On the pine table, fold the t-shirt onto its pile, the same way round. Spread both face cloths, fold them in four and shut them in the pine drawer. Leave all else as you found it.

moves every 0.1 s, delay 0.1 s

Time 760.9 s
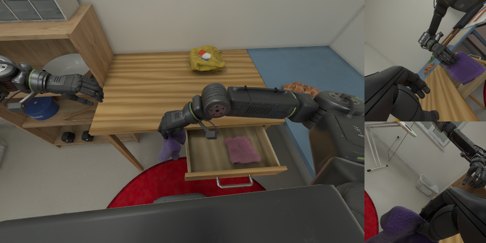C557 R486607309480598498402480493002t511533604i518547606m503549606r489541603l477542592e591573306 L427586330542590512410543496030t513482604i518439605m503439605r489439602l477437591e370556255 E494557

R503524497500501504500
R503523498500500505500
R503522499500500505500
R503522499500500505500
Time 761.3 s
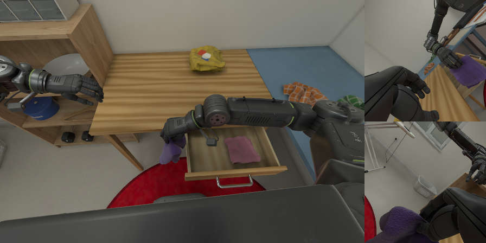C557 R487615308475597498404475493002t511533604i518547606m503549606r489541603l477542592e593577302 L427586330542590513410543496030t513482604i518439605m503439605r489439602l477437591e370556255 E494557

R503522499500500505500
R503522500500500505500
R503522500500500506500
R503522500500500506500
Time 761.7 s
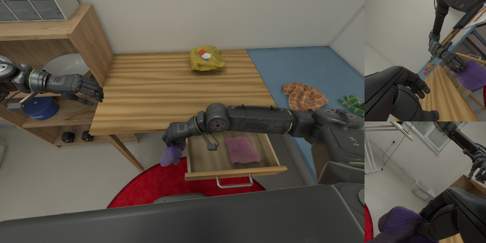C557 R487621308470595498405470493002t511533604i518548606m503549606r489542603l477542592e595581299 L427586330542590512410543496030t513482604i518439605m503439605r489439602l477437591e370556255 E494557

R503522499500501506500
R504521499500501506500
R505520500500500506500
R507519500499500506500
